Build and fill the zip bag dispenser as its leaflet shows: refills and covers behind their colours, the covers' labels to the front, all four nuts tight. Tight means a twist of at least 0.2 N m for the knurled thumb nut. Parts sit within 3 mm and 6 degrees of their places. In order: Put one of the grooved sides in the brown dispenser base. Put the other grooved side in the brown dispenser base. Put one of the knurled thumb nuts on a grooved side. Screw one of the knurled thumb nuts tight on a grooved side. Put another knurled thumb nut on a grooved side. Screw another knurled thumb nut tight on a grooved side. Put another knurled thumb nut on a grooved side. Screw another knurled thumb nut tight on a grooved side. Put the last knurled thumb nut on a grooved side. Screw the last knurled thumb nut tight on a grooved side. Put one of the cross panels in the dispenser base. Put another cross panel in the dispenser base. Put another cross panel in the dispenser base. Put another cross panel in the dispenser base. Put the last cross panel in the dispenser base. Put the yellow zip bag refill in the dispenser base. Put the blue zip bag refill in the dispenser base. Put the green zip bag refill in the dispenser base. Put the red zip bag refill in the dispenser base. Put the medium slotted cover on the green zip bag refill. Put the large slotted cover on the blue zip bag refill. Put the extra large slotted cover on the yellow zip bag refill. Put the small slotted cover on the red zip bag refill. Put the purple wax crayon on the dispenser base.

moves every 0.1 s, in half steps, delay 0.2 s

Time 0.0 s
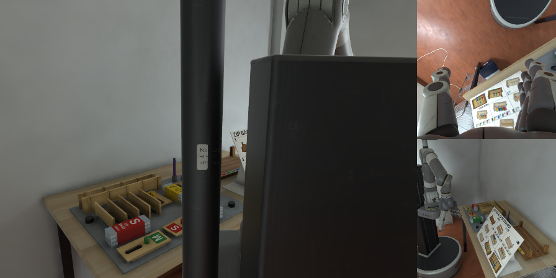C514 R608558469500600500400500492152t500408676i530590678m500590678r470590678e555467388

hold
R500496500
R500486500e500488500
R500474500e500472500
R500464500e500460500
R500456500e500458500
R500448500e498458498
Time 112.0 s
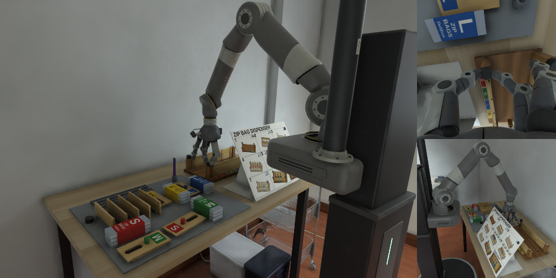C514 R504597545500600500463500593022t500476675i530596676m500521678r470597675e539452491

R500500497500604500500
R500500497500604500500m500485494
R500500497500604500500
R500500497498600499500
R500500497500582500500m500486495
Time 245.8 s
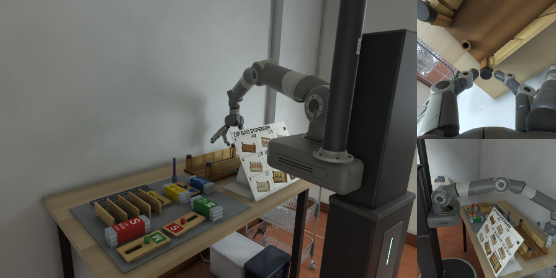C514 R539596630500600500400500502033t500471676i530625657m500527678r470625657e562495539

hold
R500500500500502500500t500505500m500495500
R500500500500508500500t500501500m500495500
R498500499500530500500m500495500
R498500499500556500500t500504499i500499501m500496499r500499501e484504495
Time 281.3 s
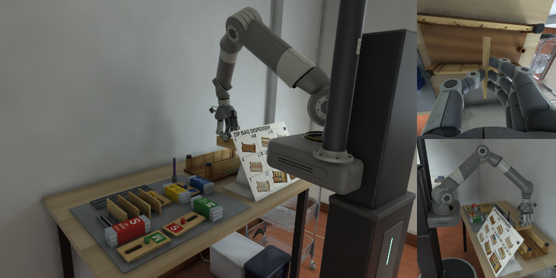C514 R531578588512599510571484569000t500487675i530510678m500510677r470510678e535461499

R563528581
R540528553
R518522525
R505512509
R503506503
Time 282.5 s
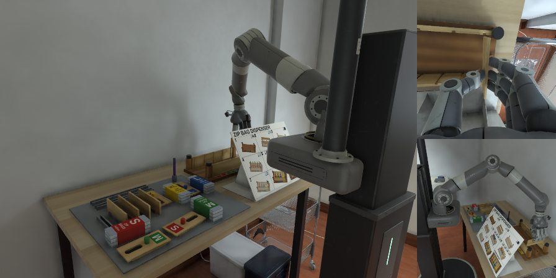C514 R548586610511599511571485569000t500487675i530510678m500510677r470510678e542471516

hold
R495502503
R489504507503502500500
R492504507
R497502503
R502502501
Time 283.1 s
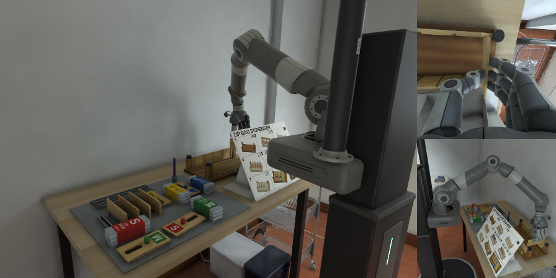C514 R547587611511599512571484568000t500487675i530510678m500510677r470510678e541472516

R500504500
R498506499
R500508500
R500512500
R503512500
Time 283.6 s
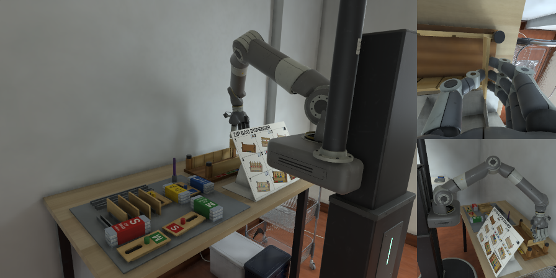C514 R547588611511599512571484568000t500487675i530510678m500510677r470510678e541473516

R503510500
R498508499
R497502500
hold
hold
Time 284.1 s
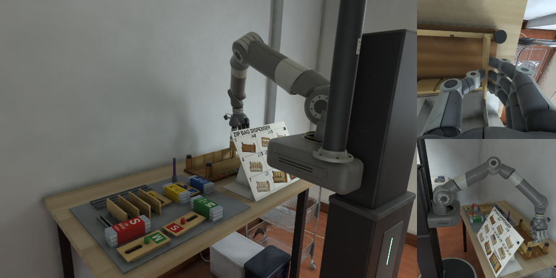C514 R547591611511599512571484568000t500487675i530510678m500510677r470510678e540474517

hold
hold
R500514500
R500530500
R500544500
R500548500
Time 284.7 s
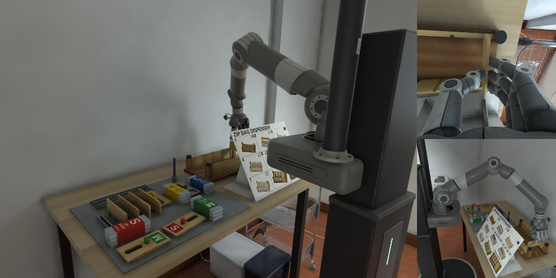C514 R547593611511599512571484568000t500487675i530510678m500510677r470510678e540476518

R498542499
R498530499
R500516497
hold
hold
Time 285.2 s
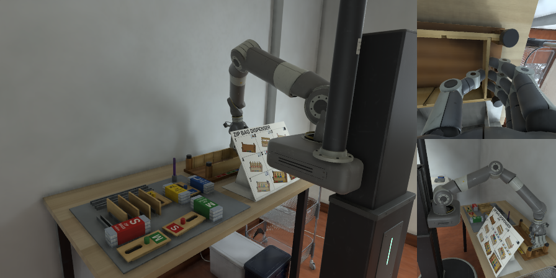C514 R547603611512599512571484568000t500487675i530510678m500510677r470510678e539481520

R498500499
Rt500516493i500491496m500492497r500491497
Rt500505498i500497499m500497499r500497499
Rt500499500i500501500m500501500r500501500
Rt500498500i500502500m500502500r500502500
Rt500497500i500503500m500503500r500503500
Rt500496500i500503500m500503500r500503500
Rt500497500m500503500r500503500
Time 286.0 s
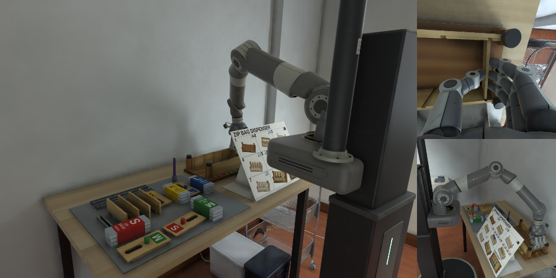C514 R547603611511599512571484568005t500485676i530513678m500513678r470513678e539481520

R503498503i500502500
Rt500499500i500502500r500502500
R503500500t500499500m500501500
R501496498t500499500
R500478500t500499500m500501500
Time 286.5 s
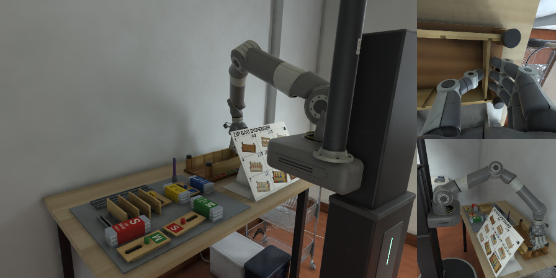C514 R547603611511599512571484568011t500482676i530516679m500516678r470517678e539481520

R494458495
R472452465t500499500
R448460430
R430474408e455460422
R424484400e452466416
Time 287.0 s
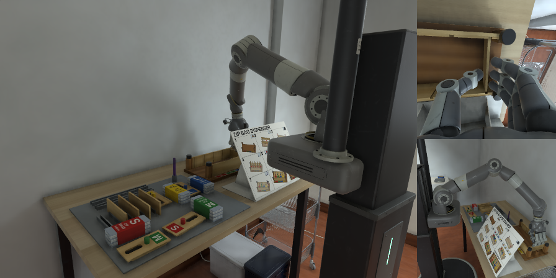C514 R543595606511599512571484568013t500481676i530517679m500517678r470517678e537472512

R422490396500500497500
R422492396
R420496395
R422496396
R422496396
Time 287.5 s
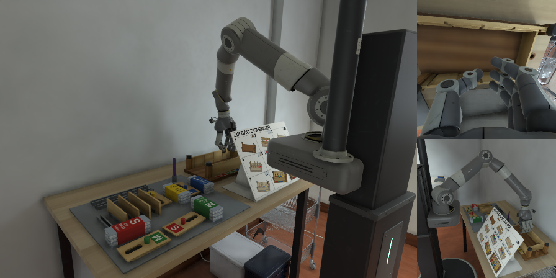C514 R522591578512598513571483568014t500480676i530517679m500517678r470517678e526464489

R422496396498500499500
R422498396
R421498398
R422500396498500499500
R423500397
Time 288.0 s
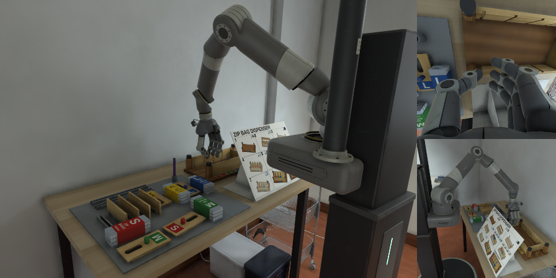C514 R501590549512598513571482568014t500480676i530517679m500517678r470517678e520461466

R422500396
R422500396501500498500
R422502396
R422502396
R422502399
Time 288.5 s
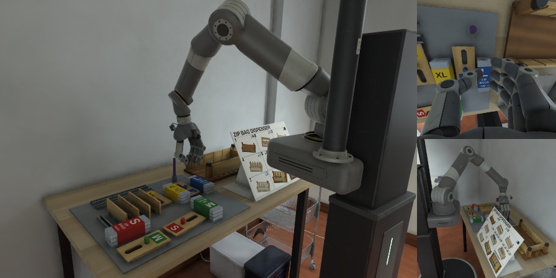C514 R479590521513598514571481568014t500480676i530517679m500517678r470517678e517464446

R423504397498498499500e489530443
R422504396e488534444
R422504396
R422506399
R425508399
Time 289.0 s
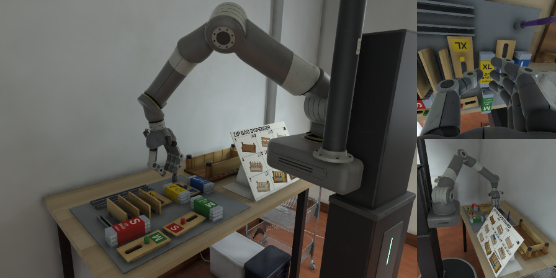C514 R458591492514598514570480568014t500480676i530517679m500517678r470517678e514472430

R423508397500500500500
R423510397
R427514403
R434516413
R453516437
